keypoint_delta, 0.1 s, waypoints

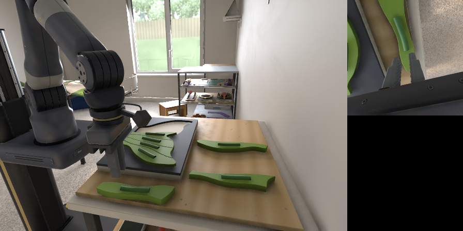R -139 265 371, 0 100 0, -15 0 -99, 18. Base. Camera 348, -2 35 94, 100 4 0

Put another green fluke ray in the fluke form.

R499500495500499499500499499
